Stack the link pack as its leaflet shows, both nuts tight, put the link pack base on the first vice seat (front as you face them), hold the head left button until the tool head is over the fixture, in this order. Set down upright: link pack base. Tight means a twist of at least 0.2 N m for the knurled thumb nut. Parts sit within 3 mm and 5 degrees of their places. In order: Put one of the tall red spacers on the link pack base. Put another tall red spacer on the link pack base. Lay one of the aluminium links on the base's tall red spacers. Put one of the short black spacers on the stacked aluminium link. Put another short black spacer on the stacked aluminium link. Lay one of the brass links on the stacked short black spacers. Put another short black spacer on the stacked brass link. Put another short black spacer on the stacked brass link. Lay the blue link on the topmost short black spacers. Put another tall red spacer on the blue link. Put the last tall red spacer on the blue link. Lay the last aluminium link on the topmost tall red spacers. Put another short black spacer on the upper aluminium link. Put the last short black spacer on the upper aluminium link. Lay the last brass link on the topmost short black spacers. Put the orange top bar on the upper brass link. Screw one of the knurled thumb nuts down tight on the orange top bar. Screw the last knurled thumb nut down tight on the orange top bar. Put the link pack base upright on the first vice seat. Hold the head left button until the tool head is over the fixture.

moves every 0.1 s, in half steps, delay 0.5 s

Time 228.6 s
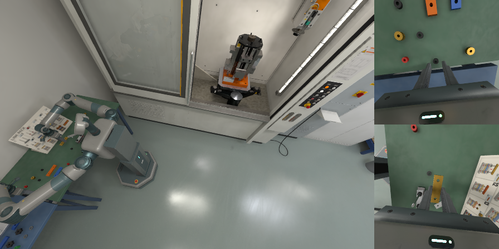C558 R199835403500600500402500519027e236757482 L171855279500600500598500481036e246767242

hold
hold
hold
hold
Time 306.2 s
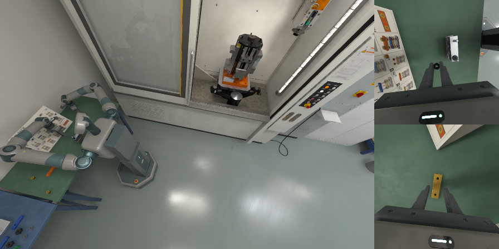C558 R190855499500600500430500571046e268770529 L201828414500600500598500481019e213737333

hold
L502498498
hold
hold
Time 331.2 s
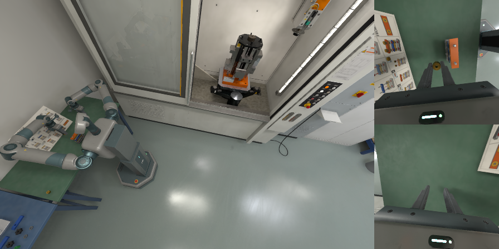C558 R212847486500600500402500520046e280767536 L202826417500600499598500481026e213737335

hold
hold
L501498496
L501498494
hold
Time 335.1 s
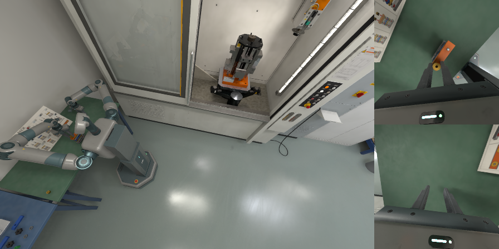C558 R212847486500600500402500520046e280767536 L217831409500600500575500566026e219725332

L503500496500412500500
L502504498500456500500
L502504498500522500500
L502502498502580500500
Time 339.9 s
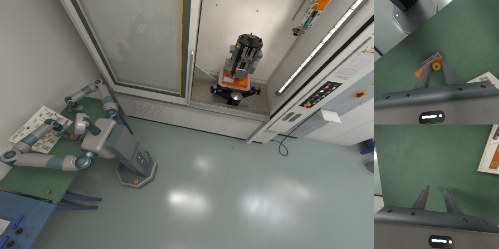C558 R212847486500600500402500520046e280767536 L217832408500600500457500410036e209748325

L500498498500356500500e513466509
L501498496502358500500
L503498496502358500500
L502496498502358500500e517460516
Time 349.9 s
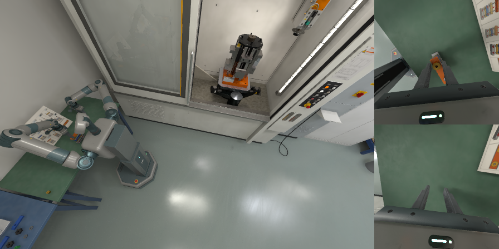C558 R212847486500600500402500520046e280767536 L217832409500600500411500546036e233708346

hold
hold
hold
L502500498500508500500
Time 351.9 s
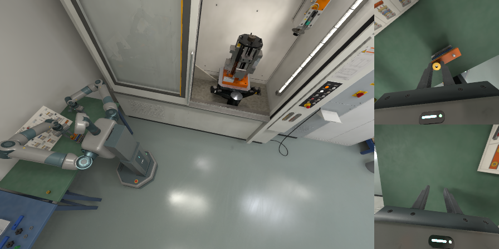C558 R212847486500600500402500520046e280767536 L217832408500600500571500570026e217728331

L502500498500644500500
L502500498500642500500
L502500498500642500500e485540493
L502500498500642500500
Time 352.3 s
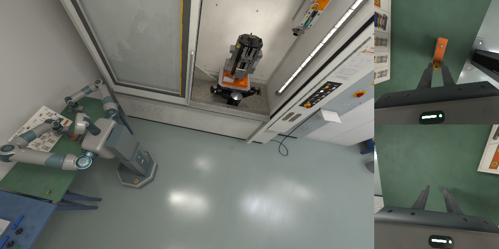C558 R212847486500600500402500520046e280767536 L217832408500600500600500500026e214735328

L502500498500644500500
L502500498500644500500e488536498
L502500498500644500500
L502500498500642500500
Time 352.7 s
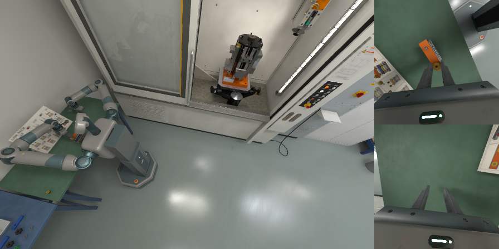C558 R212847486500600500402500520046e280767536 L217832408500600500571500429026e211742326

L502500498500642500500
L502500498500642500500e492532500
L502500498500644500500
L502500498500636500500
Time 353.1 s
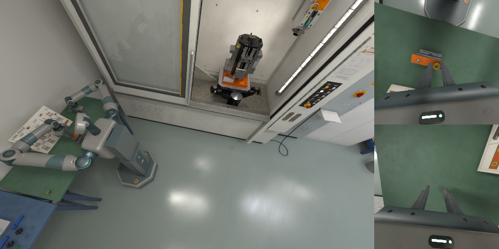C558 R212847486500600500402500520046e280767536 L217832408500600500500500400026e209747325

L502500498500600500500
hold
L502500498500524500500
hold
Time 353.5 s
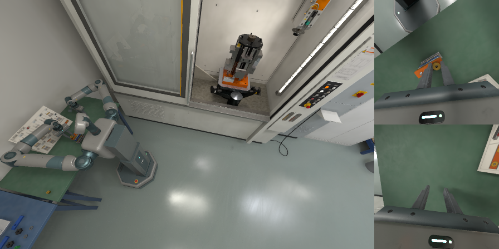C558 R212847486500600500402500520046e280767536 L217832408500600500429500429026e208752325

hold
hold
L502500498500500500510
hold
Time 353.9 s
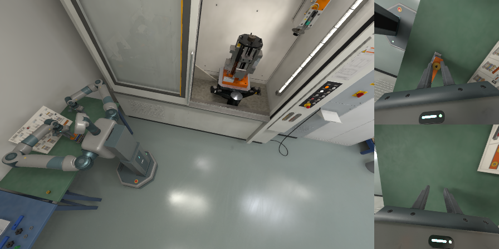C558 R212847486500600500402500520046e280767536 L217832408500600500406500465026e207754324

hold
hold
L501498496500494500500
L501498496500458500500e503488505
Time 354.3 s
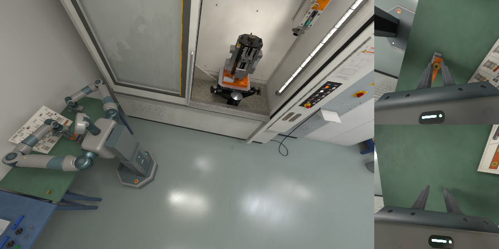C558 R212847486500600500402500520046e280767536 L217832408500600500406500466036e207755325

L500498498500414500500
L502498498500382502500
L502498498500366502500
L503498496500360500500e507474505
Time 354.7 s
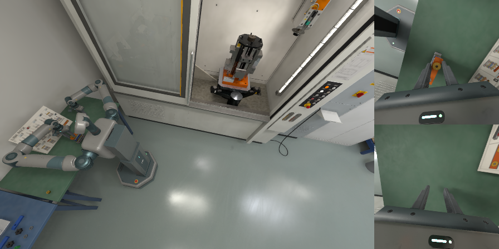C558 R212847486500600500402500520046e280767536 L218832409500600500406500465036e207755325

L500498498502358500500
L500496498502356500500
L502498498502356500500e509472506
L502498498500358500500
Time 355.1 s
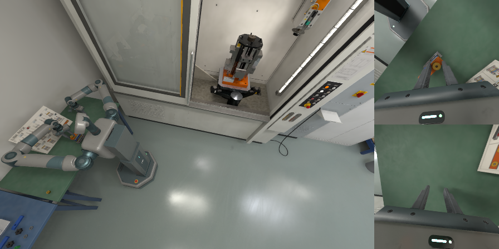C558 R212847486500600500402500520046e280767536 L217832408500600500437500422036e208751325

L502498498500358500500
L503498496500358500500e511468508
L501498496502356500500
L501498496502356500500
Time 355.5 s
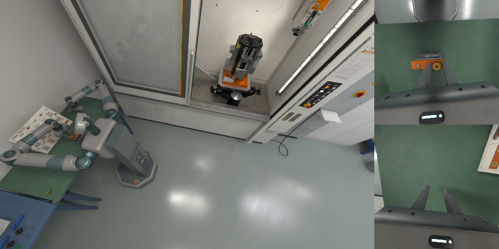C558 R212847486500600500402500520046e280767536 L217832408500600500510500401036e210746326

L502498498502356500500e514464511
L502498498500358500500
L502498498500358500500
L502498498500358500500e519458516
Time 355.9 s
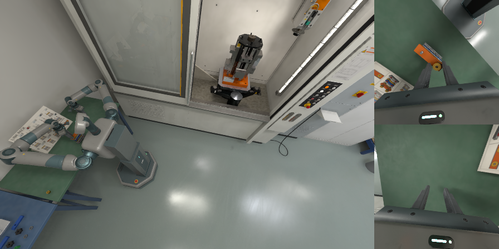C558 R212847486500600500402500520046e280767536 L217832408500600500577500437036e211741327

L500498498500356500500
L500498498502356500500
L500498498502356500500
L501498496500358500500e526454523
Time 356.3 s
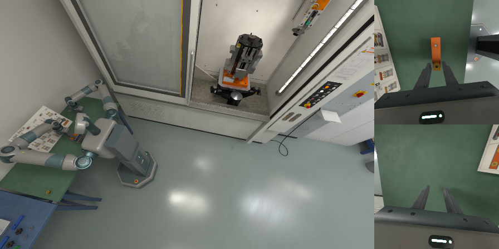C558 R212847486500600500402500520046e280767536 L218832409500600500600500510036e214735329

L503498496500358500500
L502496498500358500500
L502496498500358500500
L501498496500356500500
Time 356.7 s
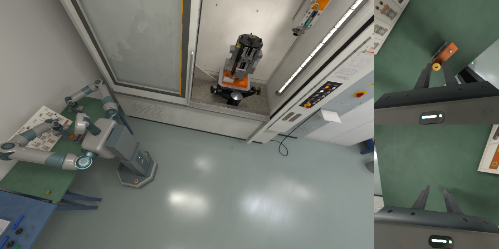C558 R212847486500600500402500520046e280767536 L217832409500600500563500578036e217728332

L501498496500356500500
L501498496500356500500e546450548
L502498498500364500500
L500498498500402500500
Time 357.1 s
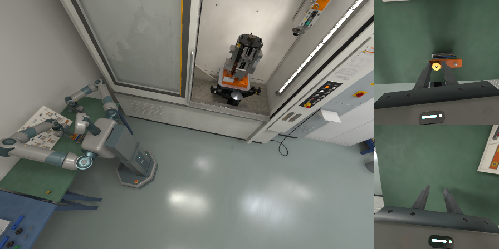C558 R212847486500600500402500520046e280767536 L217832409500600500490500600036e222720336

L500498498500444500500
L500498498500476500500
hold
hold
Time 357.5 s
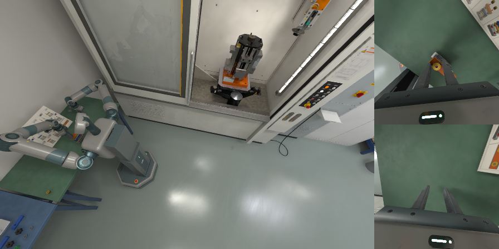C558 R212847486500600500402500520046e280767536 L217832408500600500423500564036e229711343

hold
L503498496500500500478
hold
hold
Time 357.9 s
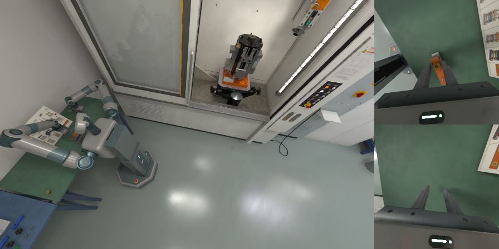C558 R212847486500600500402500520046e280767536 L217832409500600500410500543036e232709345

hold
L500498498500508500500
L500498498500544500500
L500498498500586500500
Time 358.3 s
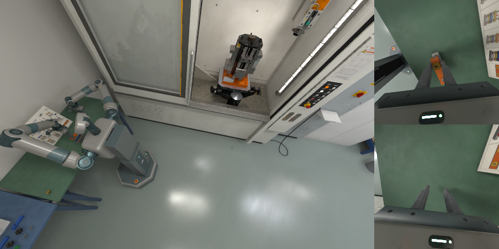C558 R212847486500600500402500520046e280767536 L217832409500600500409500542026e232709345

L500498498500618500500
L500498498500634500500
L500498498502640500500
L502498498502642500500
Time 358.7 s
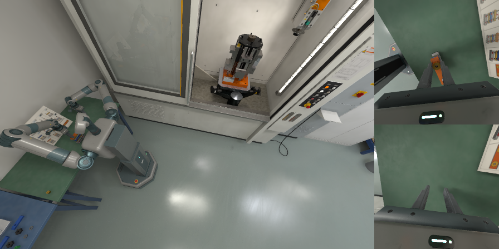C558 R212847486500600500402500520046e280767536 L217832409500600500412500548026e232709345

L502498498502642500500
L502498498500642500500
L502498498500644500500e465556473
L502498498500644500500
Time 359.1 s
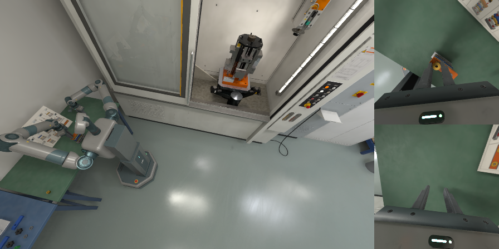C558 R212847486500600500402500520046e280767536 L217832408500600500462500592026e225717338

L502498498500644500500
L502498498500642500500e475550483
L504498499500642500500
L504498499500644500500
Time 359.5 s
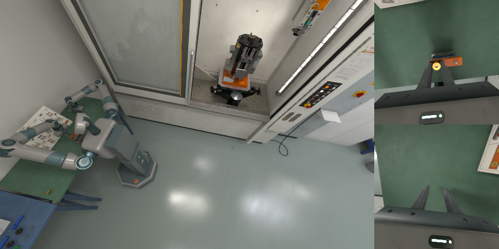C558 R212847486500600500402500520046e280767536 L217832408500600500538500592026e219725333

L504498499500644500500e480548490
L504498501500644500500
L504498501500642500500e483544493
L504500499500642500500
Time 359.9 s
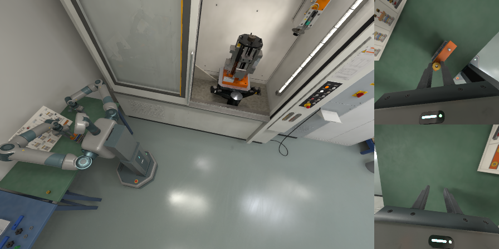C558 R212847486500600500402500520046e280767536 L217832408500600500592500538026e215733329

L504500499500644500500e487538495
L504500499500644500500
L504500499500644500500
L504500499500644500500e490536500
